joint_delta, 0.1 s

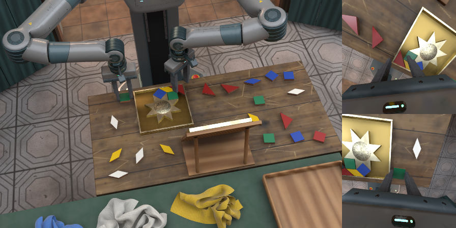R joints 86 48 -97 132 -99 84 -92, 447 -205 57, 0 0 -100, -5 -100 0, 40. L joints 87 21 -99 124 -99 83 -39, 435 30 51, 0 -1 -100, 60 -80 1, 57. Torso joints 669. Base. Camera 1609 -151 1471, -59 7 -81, 18 98 -5

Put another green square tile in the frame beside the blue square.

R507422498479508501541497 L511579489518505492344500
